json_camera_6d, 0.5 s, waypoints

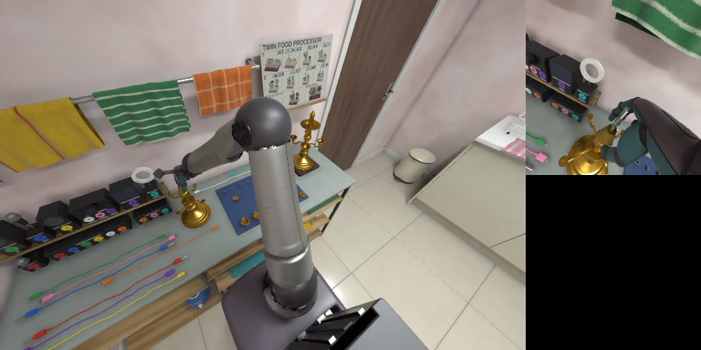R -348 46 752, -25 74 63, -55 -64 53, 45, tips 15 17 125, 24 77 125, 6 77 125, -10 40 66, -21 39 59. Base. Camera 1655, 0 -68 -74
{"arm": {"position": [-0.348, 0.046, 0.752], "rotation": [-0.796, 0.215, -0.566, -0.552, -0.641, 0.533], "gripper": 0.045, "thumb": [0.015, 0.017, 0.125], "index": [0.024, 0.077, 0.125], "middle": [0.006, 0.077, 0.125], "ring": [-0.010, 0.040, 0.066], "little": [-0.021, 0.039, 0.059]}, "base": [0.000, 0.000, 0.000]}

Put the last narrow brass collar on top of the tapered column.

{"arm": {"position": [-0.247, 0.026, 0.780], "rotation": [-0.875, 0.146, -0.462, -0.424, -0.691, 0.585], "gripper": 0.048, "thumb": [0.015, 0.015, 0.125], "index": [0.024, 0.078, 0.125], "middle": [0.006, 0.078, 0.125], "ring": [-0.010, 0.040, 0.066], "little": [-0.021, 0.039, 0.060]}, "base": [0.000, 0.000, 0.000]}
